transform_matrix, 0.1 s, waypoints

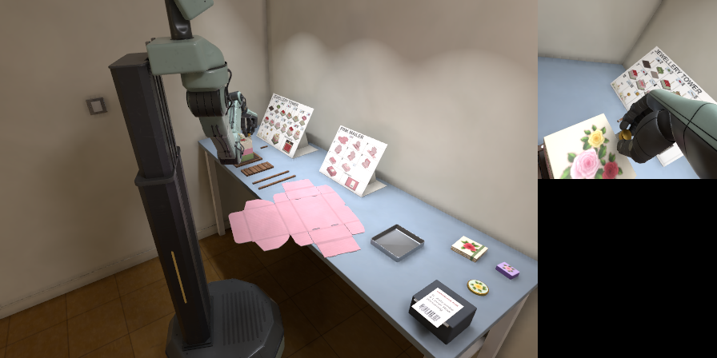R 236 661 147, -1 0 -100, 61 79 -1, 18, tips 19 38 149, 31 75 149, 7 75 149, -13 51 67. Base. Camera 137 -1033 824, 10 86 -50, 99 -15 -5
matrix: -0.794 0.608 -0.009 0.236 0.608 0.794 -0.001 0.661 0.006 -0.006 -1.000 0.147; gripper: 0.018; thumb: 0.019 0.038 0.149; index: 0.031 0.075 0.149; middle: 0.007 0.075 0.149; ring: -0.013 0.051 0.067
base: 0.000 0.000 0.000

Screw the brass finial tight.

matrix: -0.393 0.920 0.001 0.236 0.920 0.393 -0.005 0.661 -0.005 -0.001 -1.000 0.147; gripper: 0.004; thumb: 0.021 0.046 0.147; index: 0.030 0.071 0.148; middle: 0.008 0.071 0.148; ring: -0.013 0.052 0.067
base: 0.000 0.000 -0.001
